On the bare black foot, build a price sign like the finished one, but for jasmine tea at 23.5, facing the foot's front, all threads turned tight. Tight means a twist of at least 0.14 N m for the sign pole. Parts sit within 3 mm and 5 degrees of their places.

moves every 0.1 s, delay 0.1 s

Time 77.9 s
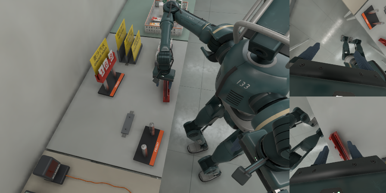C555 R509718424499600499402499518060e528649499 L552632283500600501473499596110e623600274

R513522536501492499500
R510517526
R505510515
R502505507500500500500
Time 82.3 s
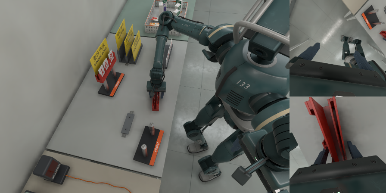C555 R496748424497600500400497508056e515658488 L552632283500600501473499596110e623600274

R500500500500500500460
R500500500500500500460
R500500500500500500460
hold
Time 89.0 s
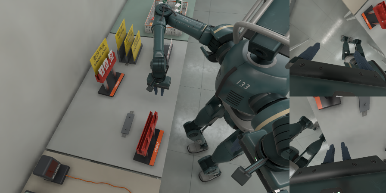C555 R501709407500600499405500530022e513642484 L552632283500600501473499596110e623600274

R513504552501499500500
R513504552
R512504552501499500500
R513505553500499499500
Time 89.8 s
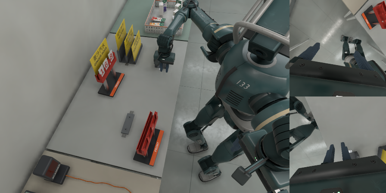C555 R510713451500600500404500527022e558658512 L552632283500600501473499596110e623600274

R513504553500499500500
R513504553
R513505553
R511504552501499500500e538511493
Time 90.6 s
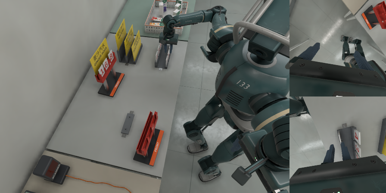C555 R519717496500600500403500525022e594669510 L552632283500600501473499596110e623600274

R512515550e514501495
R511518547e509503496
R509517538
R506514528
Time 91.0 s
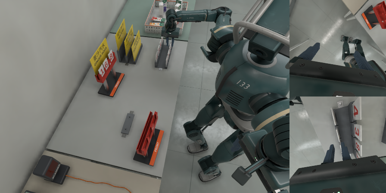C555 R523723516500600499403500524022e598670508 L552632283500600501473499596110e623600274

R503508515
R501503507
hold
hold
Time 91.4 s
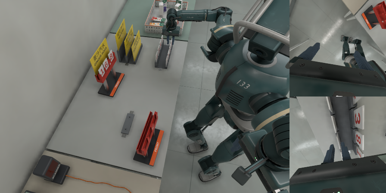C555 R524726522500600500403500524022e598669508 L552632283500600501473499596110e623600274

R500500500
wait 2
R498510500
R497519500501499500500e495504501
R497523500e497506500
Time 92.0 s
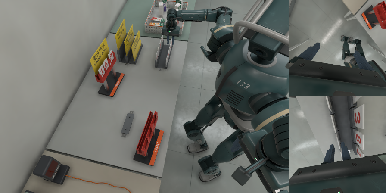C555 R524728522500600500403500524022e597670509 L552632283500600501473499596110e623600274

R499520499500500500500
R500512500
R500504500
hold
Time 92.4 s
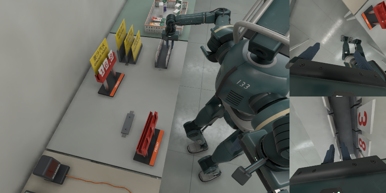C555 R523735522500600500403500524022e597671509 L552632283500600501473499596110e623600274

R500500500500500500478
hold
hold
hold
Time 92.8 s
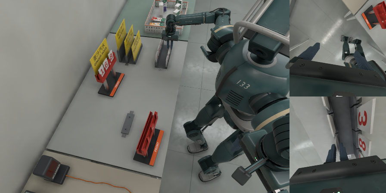C555 R523735522500600500403500524004e597671509 L552632283500600501473499596110e623600274

hold
hold
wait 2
R500484500
R500466500e503495500
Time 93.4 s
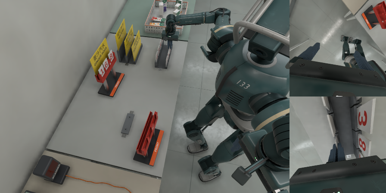C555 R523735522500600500403500524003e597670509 L552632283500600501473499596110e623600274

R500452499e501494501
R500449496e501495501
R497451486e499488503
R494458473e497475505
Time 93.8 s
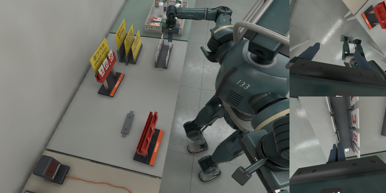C555 R523715521499600500403499524003e597667509 L552632283500600501473499596110e623600274

R491471458500501499500e493472506
R489483450e490486505
R488488446
R488490447499501500500
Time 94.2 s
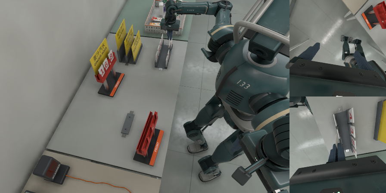C555 R520704503500600501403500525003e593660511 L552632283500600501473499596110e623599273

R489490446
R489489446e468499507
R489489446500501501500e463498506
R488489447e457496505
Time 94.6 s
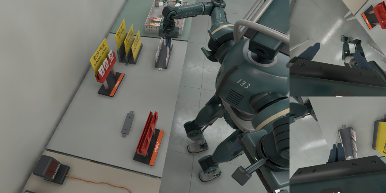C555 R516700480500600501403500526003e580659514 L552632283500600501473499596110e623600274

R488489446499501500500e450491502
R489490446e446492499
R488489447499502500500
R488489446
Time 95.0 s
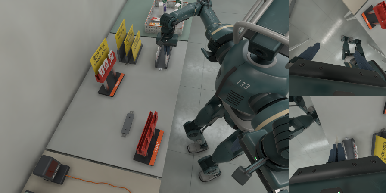C555 R513695458500600500404500527003e558655512 L552632283500600501473499596110e623600274

R488489447
R489489446
R488489446500501500500e441483472
R488489446500502500500e444481466
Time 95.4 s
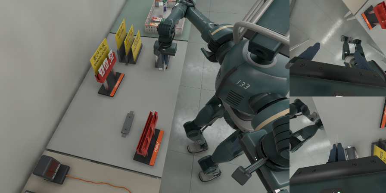C555 R509690435500600500404500528003e533649502 L552632283500600501473499596110e623600274

R488489447e450481463
R489490447
R489489446499501501500
R489489446
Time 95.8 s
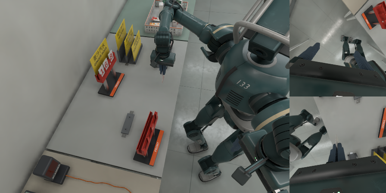C555 R505686413500600500405500530003e513642484 L552632283500600501473499596110e623600274

R489489446499501500500
R488489447
R488490447e479486449
R487492446499501501500
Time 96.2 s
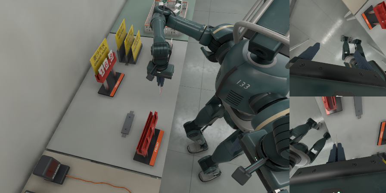C555 R501681390501600500405501531003e502637462 L552632283500600501473499596110e623600274

R484495446
R482498448
R480501448
R480502448
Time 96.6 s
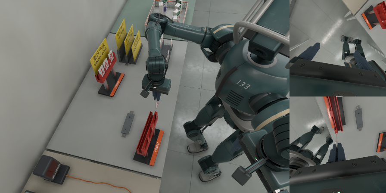C555 R496679368501600499405501532003e498635440 L552632283500600501473499596110e623600274

R479502448
R479501448
R479502448
R480502450
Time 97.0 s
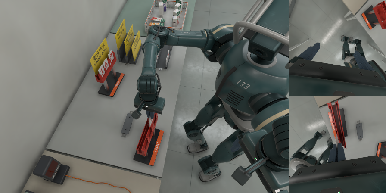C555 R488680346501600499405501532003e501635417 L552632283500600501473499596110e623600274

R482502459
R486501470
R491500483
R496500493
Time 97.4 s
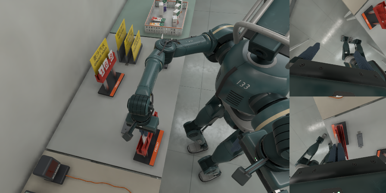C555 R483681330501600499405501532003e507637400 L552632283500600501473499596110e623600274

hold
hold
R499500501
hold
hold
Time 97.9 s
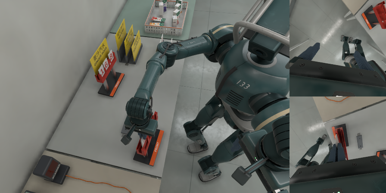C555 R482681329500600499405500532003e508637399 L552632283500600501473499596110e623600274

hold
R501504501501500500500
R502508501502500500500
R501511501
R500511500
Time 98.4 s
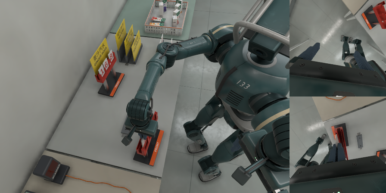C555 R483683329500600501405500532003e507638399 L552632283500600501473499596110e623600274

R500511500
R500509500
R500506500
hold
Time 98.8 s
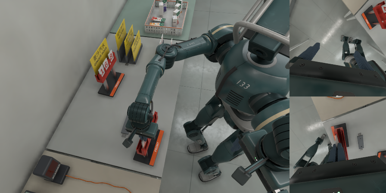C555 R482687329500600501405500532003e507640400 L552632283500600501473499596110e623600274

hold
hold
R500507500
R500515500
R500519500
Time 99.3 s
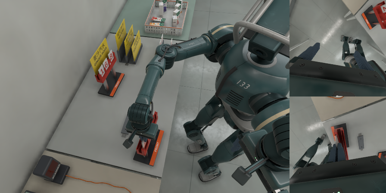C555 R482690329500600501405500532003e506641400 L552632283500600501473499596110e623600274

R500517500
R500513500
R500509500500500500515
R500504500
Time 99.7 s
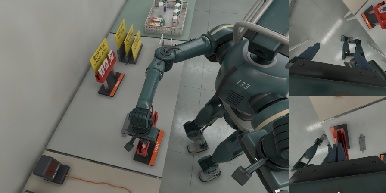C555 R482696329500600501405500532008e506644400 L552632283500600501473499596110e623600274

hold
hold
hold
hold
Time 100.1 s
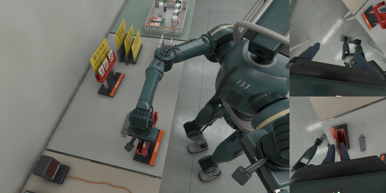C555 R482696329500600501405500532018e506644400 L552632283500600501473499596110e623600274

R505491512
R509482526500500500504
R511482541
R511489550
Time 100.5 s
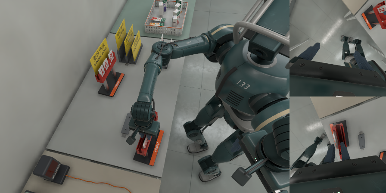C555 R485691338500600500405500532022e501641412 L552632283500600501473499596110e623600274

R510498554500499499500
R508504555
R508507556
R508508556501499500500e502501555
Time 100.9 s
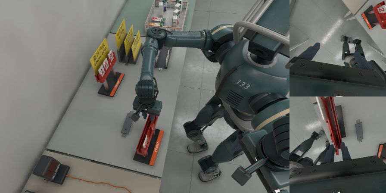C555 R488691361500600500405500531022e497641435 L552632283500600501473499596110e623600274

R508508556e506501555
R508507555
R508508556500499499500
R507508555
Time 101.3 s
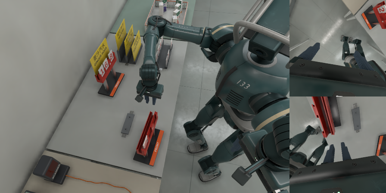C555 R490694384499600500405500530022e500642459 L552632283500600501473499596110e623600274

R507507554501499499500
R508507555501499500500
R508507555
R508507554500499500500
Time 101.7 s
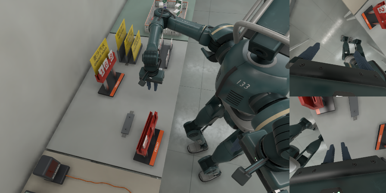C555 R492697407499600500404499529022e510646480 L552632283500600501473499596110e623600274

R508507554500499499500
R508507554
R507507554501499500500
R507507555501499500500
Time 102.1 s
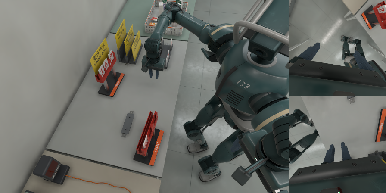C555 R494700429499600500404500528022e526650498 L552632283500600501473499596110e623600274

R508507555
R508507554500499499500
R508507554
R507507554500499500500
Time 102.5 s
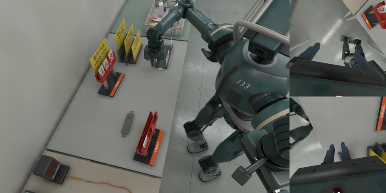C555 R497703452500600500403500526022e546653509 L552632283500600501473499596110e623600274

R507507554e545507510
R507507555e542508507
R508507555500499500500e539509504
R508507554
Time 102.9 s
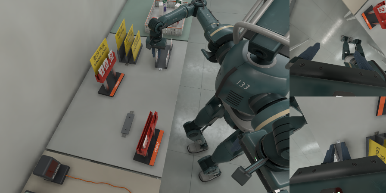C555 R499706475500600500403500525022e564657513 L552632283500600501473499596110e623600274

R508510554
R507512553501499500500
R507516552e520503499
R507519549e516503499
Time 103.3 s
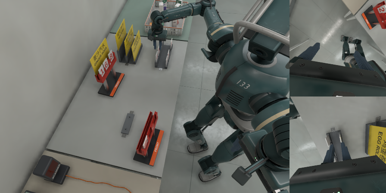C555 R501711497500600500403500524022e575658514 L552632283500600501473499596110e623600274

R506518540500500500500e509503499
R504514529
R502508516
R501504507
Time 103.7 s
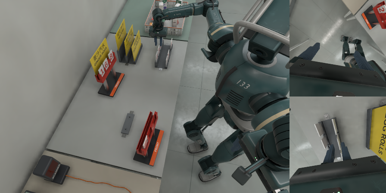C555 R503717510500600500403500524022e578658514 L552632283500600501473499596110e623600274

R500501502
hold
hold
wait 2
R499510500
